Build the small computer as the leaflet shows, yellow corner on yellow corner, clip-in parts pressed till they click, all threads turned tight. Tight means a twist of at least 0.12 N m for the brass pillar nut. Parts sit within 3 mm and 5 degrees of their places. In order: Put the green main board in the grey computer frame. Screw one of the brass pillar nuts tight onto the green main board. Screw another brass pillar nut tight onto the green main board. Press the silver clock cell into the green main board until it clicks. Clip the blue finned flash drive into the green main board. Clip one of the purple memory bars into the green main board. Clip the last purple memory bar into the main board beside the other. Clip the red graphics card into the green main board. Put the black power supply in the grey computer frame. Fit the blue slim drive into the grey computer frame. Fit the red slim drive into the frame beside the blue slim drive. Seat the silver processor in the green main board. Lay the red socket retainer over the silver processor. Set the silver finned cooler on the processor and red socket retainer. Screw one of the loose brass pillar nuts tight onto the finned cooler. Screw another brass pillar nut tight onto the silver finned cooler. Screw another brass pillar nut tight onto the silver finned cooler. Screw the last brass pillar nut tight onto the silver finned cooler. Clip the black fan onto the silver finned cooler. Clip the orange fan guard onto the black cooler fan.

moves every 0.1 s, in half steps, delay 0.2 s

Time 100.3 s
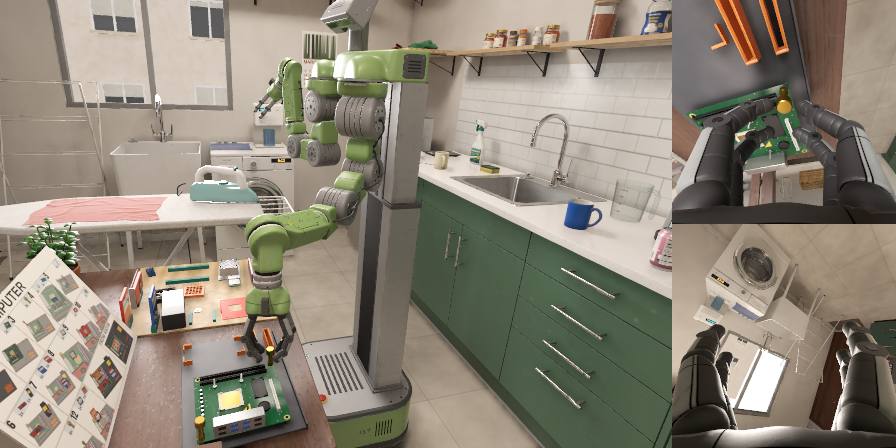C520 R427531724456562565445539426126t518426647i518574647m482574647r482426647e468565664 L468638429504598483599498512023t519519646i518481646m482481646r482519646e503579507

L513498510499382502500
L510498511499382502500e488476474
L508498512500382500500e488476473
L504500515500382500500
L501500516500382500500
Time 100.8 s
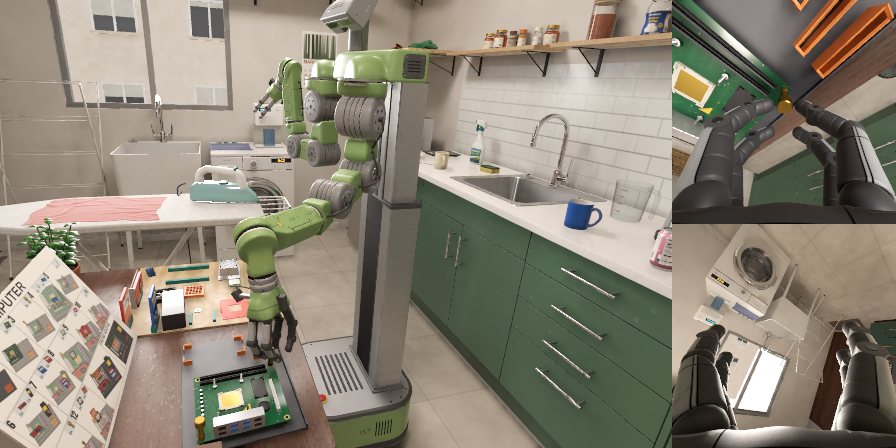C520 R427531724456562565445539426126t518426647i518574647m482574647r482426647e468565664 L472638432518598496529498596023t519519646i518481646m482481646r482519646e498571500

L498500514500382500500e499484479
L496498514500384500500e502498486
L492498512500384500500e507506490
L490498511500382500500e509500495
L488498508498382499500e512492499
